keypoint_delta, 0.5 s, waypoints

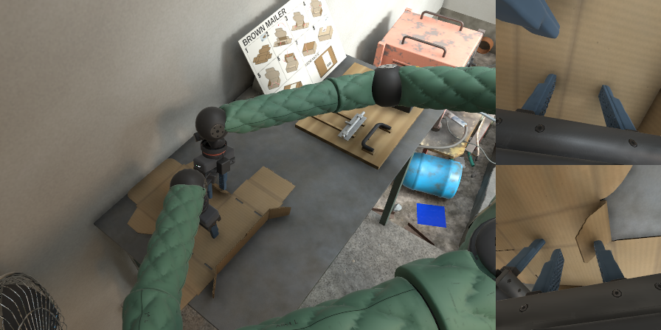R -148 986 686, -6 95 -31, 66 27 70, 44. L -177 1026 590, 5 100 6, 76 1 -65, 61. Camera 1041, -5 79 61, 100 6 0

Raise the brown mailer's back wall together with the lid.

R493495512552509507547489504 L502508498502502500495500506
